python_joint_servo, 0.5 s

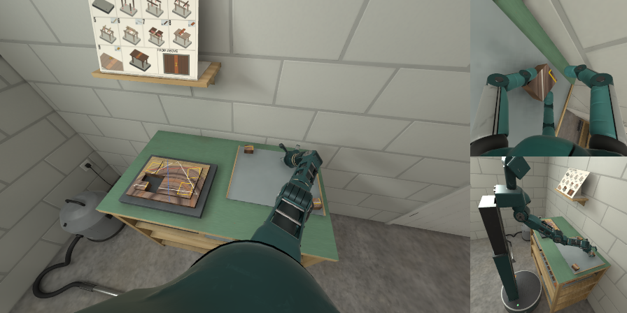R joints 23 51 33 41 -68 25, 749 -195 56, 75 -19 -63, 9 -92 39, 52, tips 0 -32 152, 33 19 153, -29 16 153. Torso joints 691. Base. Camera 107 15 733, 64 13 -76, 20 -98 0
arm.servo_j([0.405, 0.898, 0.572, 0.718, -1.186, 0.432])
arm.gripper.move(0.052)
arm.move_thumb(0.000, -0.032, 0.152)
arm.move_index(0.033, 0.019, 0.153)
arm.move_middle(-0.029, 0.016, 0.153)
torso.move(0.691)
base.move(0.000, 0.000, 0.000)

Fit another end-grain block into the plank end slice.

arm.servo_j([0.405, 0.867, 0.745, 0.687, -1.293, 0.529])
arm.gripper.move(0.037)
arm.move_thumb(0.000, -0.023, 0.149)
arm.move_index(0.033, 0.020, 0.153)
arm.move_middle(-0.016, 0.010, 0.148)
